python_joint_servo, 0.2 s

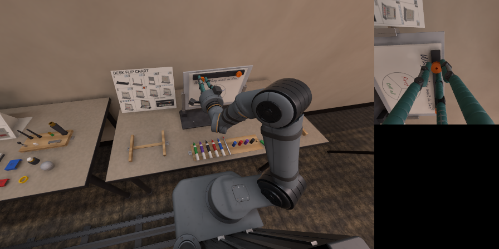R joints 92 -120 24 132 54 -82 62, 595 -27 333, 100 0 0, 0 64 77, 29. Torso joints 689. Base. Camera 13 156 735, 60 -11 -79, -17 -98 0
arm.servo_j([1.598, -2.086, 0.424, 2.310, 0.934, -1.434, 1.084])
arm.gripper.move(0.029)
torso.move(0.689)
base.move(0.000, 0.000, 0.000)

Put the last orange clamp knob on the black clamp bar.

arm.servo_j([1.588, -2.070, 0.431, 2.296, 0.926, -1.425, 1.078])
arm.gripper.move(0.000)
